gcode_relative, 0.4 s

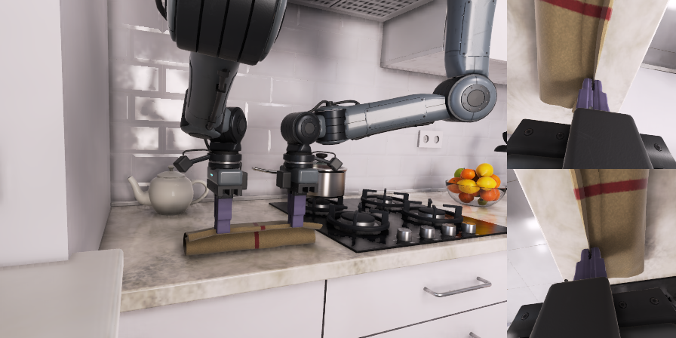R 211 21 67, 0 0 -100, 99 -16 0, 2. L 238 190 67, 0 1 -100, -99 16 0, 2. Base. Camera -326 451 261, 86 -50 -12, -50 -86 4

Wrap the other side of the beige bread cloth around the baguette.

T1 G91 G1 X-1.5 Y0.4 Z-1.7 A0.0 B0.0 C0.0 S18.0
T2 G91 G1 X-1.8 Y0.4 Z-2.1 A0.0 B0.0 C0.0 S20.4
